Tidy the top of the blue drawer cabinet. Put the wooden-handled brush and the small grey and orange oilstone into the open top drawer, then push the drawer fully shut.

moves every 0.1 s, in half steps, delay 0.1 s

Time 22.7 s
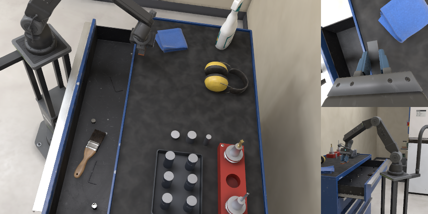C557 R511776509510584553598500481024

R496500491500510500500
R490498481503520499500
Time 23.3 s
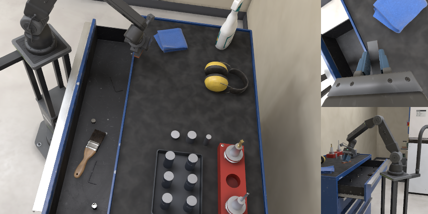C557 R508775503523582552591500459024

R483498465504536497500
R483498465504536497500
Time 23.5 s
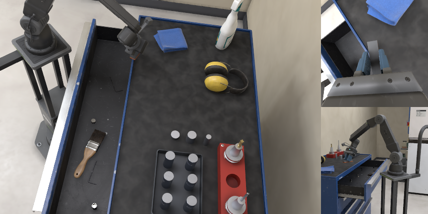C557 R506775500531581549585500447024

R482498467504538497500
R482498467504538497500
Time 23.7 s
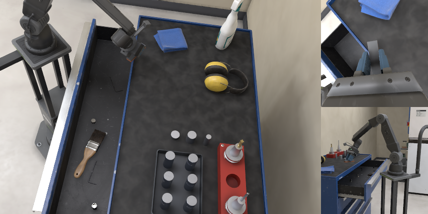C557 R504775496538580545576500436024

R481498464504536497500
R481498464504536497500
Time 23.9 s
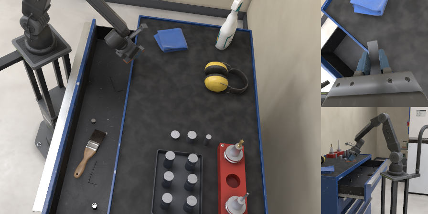C557 R502775492545579541567500425024

R481498464504538497500
R481496464504538497500
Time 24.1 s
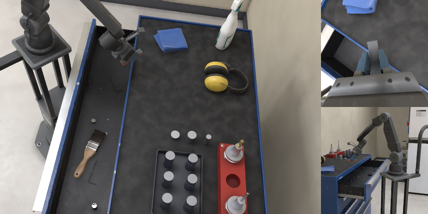C557 R500775488551578535556501417024

R481498464504536497500
R481498464502536496500
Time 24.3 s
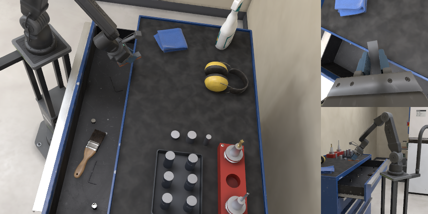C557 R498774485557577529544501410024

R479498463502538496500
R479498463504538497500
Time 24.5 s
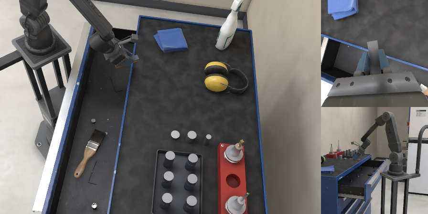C557 R496774481561576521531502405024

R479498463504538497500
R479498463502538496500
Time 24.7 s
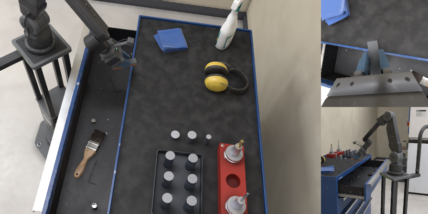C557 R494774477564575514517503402024

R479498463502536496500
R479498463504536497500
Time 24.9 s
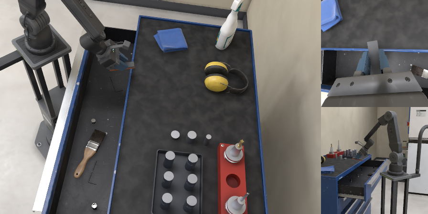C557 R492774474566575507507503400024

R478502465504536497500
R479502463504538497500
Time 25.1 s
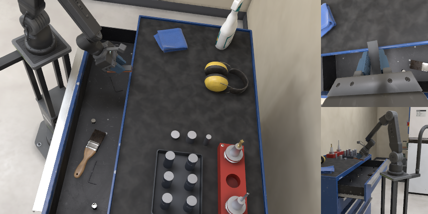C557 R489774469568574497490505401024

R478504465504538497500
R478506465504538497500
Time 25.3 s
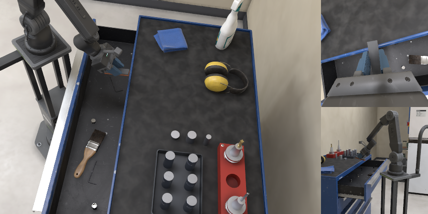C557 R487774465567573488476507403024

R479510468503538499500
R480514471504536500500
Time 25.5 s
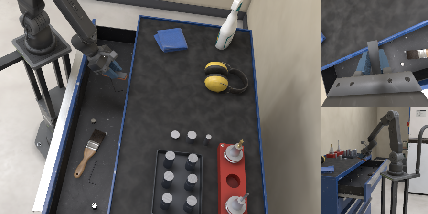C557 R484775461566573480463508408024

R481516472504536500500
R481520472506538501500
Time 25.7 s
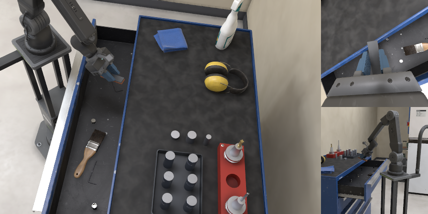C557 R482776458563573473451510414024

R481524476505538503500
R484528480505536503500
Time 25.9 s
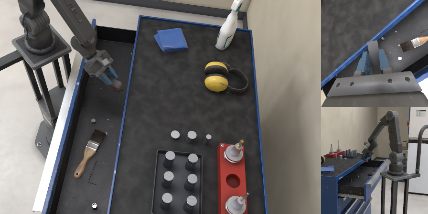C557 R480779455558574466439512422024

R486534483506536506500
R488540484508536507500
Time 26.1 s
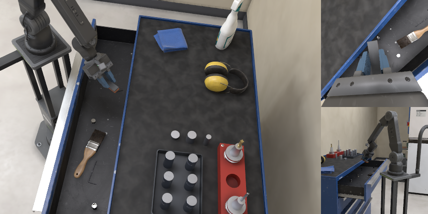C557 R479782453552576460429512431024

R490546490509536509500
R491552495508534511500
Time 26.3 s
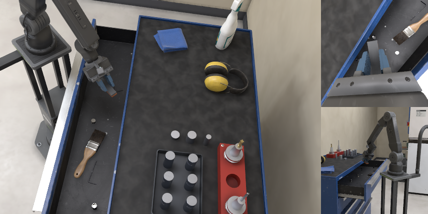C557 R478785452546577456422512439024

R494558499505534512500
R494562499504534514500
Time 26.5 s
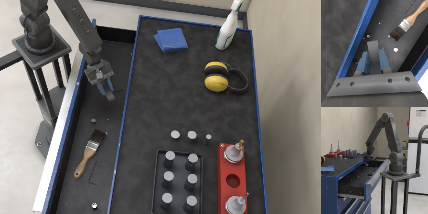C557 R477791451537581453414510450024

R494570499504534514500
R494580499501532514500
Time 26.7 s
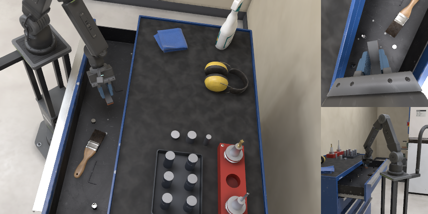C557 R476799451524583450407506465024

R496590500500524512500
R497596501499514506500
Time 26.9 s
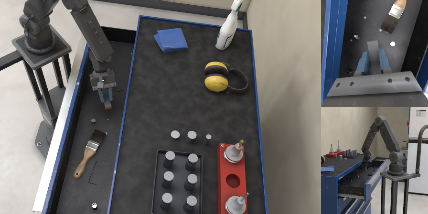C557 R475808451514584448403501476024

R499588502
R502572501501502498500
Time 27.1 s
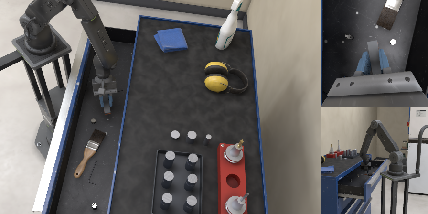C557 R475819451510584447402499480024

R502552501
R499534502
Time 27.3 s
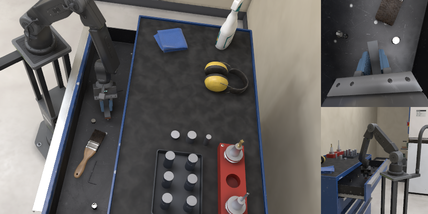C557 R475826451510585448402500480024

R499516502
hold
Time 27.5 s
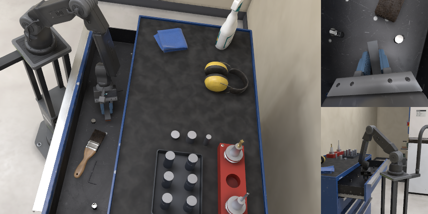C557 R475828451511585448402500480024

hold
hold
